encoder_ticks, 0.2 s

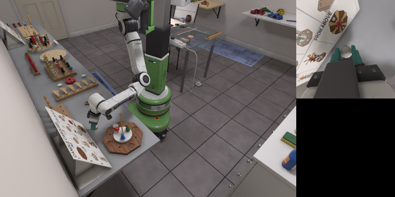R joints -62 39 71 82 -48 -87 53, 818 70 837, 13 -23 -97, -88 -48 0, 36. Torso joints 516. Base. Camera 1267 751 1718, -64 -39 -66, -53 85 1
1345,2489,2852,2978,1503,1061,2652,36,516,0,0,2048

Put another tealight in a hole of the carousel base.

1345,2539,2823,2900,1454,1066,2751,27,516,0,0,2048
